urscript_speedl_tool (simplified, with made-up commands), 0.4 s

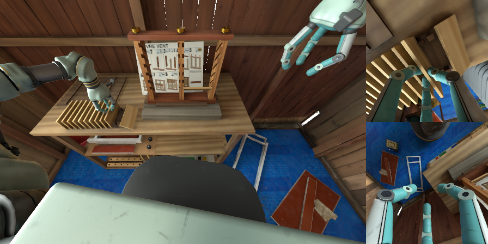R 331 176 337, 1 100 0, -44 1 90, 49, tips 0 -33 147, 28 16 147, -28 16 147. L -393 478 454, 0 100 0, 100 0 3, 12, tips 0 9 147, 14 -10 147, -13 -10 147. Base. Camera 561, 0 80 61, 100 0 0

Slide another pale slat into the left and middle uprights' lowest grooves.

right: speedl(in_tool([0.000, 0.000, 0.000, 0.00, 0.00, 0.00]), a=5)
right: rq_move(168)
right: set_thumb([0.000, 0.000, 0.000])
right: set_index([0.000, 0.000, 0.000])
right: set_middle([0.000, 0.000, 0.000])
left: speedl(in_tool([-0.024, 0.097, -0.139, 0.00, 0.20, 0.41]), a=5)
left: rq_move(255)
left: set_thumb([0.000, 0.000, 0.000])
left: set_index([0.000, 0.000, 0.000])
left: set_middle([0.000, 0.000, 0.000])
set_base([0.000, 0.000, 0.000])
